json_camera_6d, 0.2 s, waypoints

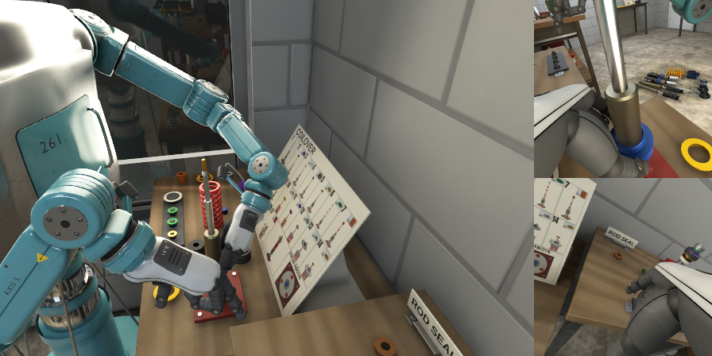R -95 183 492, 2 78 62, 99 8 -14, 72, tips 15 -12 123, 16 105 124, 6 44 74. L -105 178 727, -53 75 41, -6 -51 86, 33, tips 16 -13 125, 15 -79 125, 7 -43 67. Base. Camera 1329, 0 -86 -51
{"right": {"position": [-0.095, 0.183, 0.492], "rotation": [0.161, -0.618, 0.769, 0.987, 0.083, -0.141], "gripper": 0.072, "thumb": [0.015, -0.012, 0.123], "index": [0.016, 0.105, 0.124], "middle": [0.006, 0.044, 0.074]}, "left": {"position": [-0.105, 0.178, 0.727], "rotation": [-0.847, -0.425, -0.317, -0.065, -0.511, 0.857], "gripper": 0.033, "thumb": [0.016, -0.013, 0.125], "index": [0.015, -0.079, 0.125], "middle": [0.007, -0.043, 0.067]}, "base": [0.000, 0.000, 0.000]}

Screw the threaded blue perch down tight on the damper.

{"right": {"position": [-0.094, 0.183, 0.492], "rotation": [0.161, -0.619, 0.769, 0.987, 0.083, -0.140], "gripper": 0.072, "thumb": [0.015, -0.012, 0.123], "index": [0.016, 0.106, 0.124], "middle": [0.006, 0.044, 0.074]}, "left": {"position": [-0.105, 0.179, 0.727], "rotation": [-0.784, -0.620, 0.014, 0.390, -0.474, 0.790], "gripper": 0.020, "thumb": [0.016, -0.012, 0.125], "index": [0.015, -0.080, 0.125], "middle": [0.007, -0.043, 0.067]}, "base": [0.000, 0.000, 0.000]}
